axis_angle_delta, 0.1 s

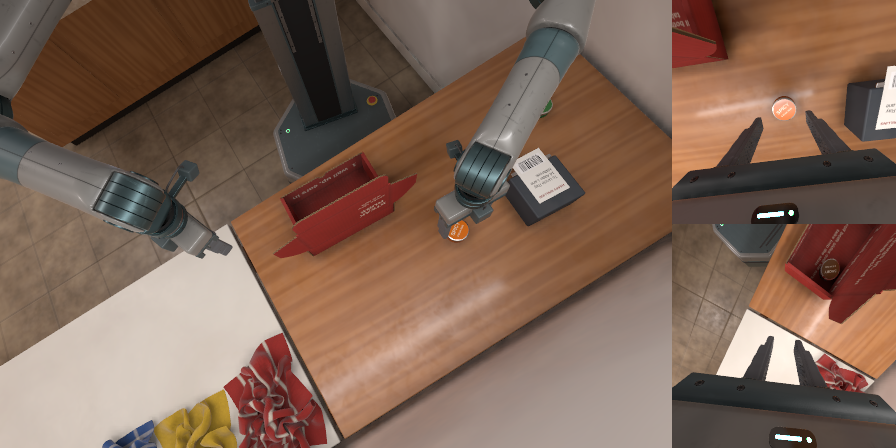R 605 -313 222, 0 0 -100, 81 59 0, 38. L 699 193 87, 7 1 -100, -20 98 0, 80. Base. Camera 869 -17 922, -30 -7 -95, 29 94 -16

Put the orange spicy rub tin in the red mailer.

right position: 0.0 0.0 0.0
left position: 0.1 0.0 -4.5; rotation: 0.76 0.04 -0.65 0.7
base: 0.0 0.0 0.0
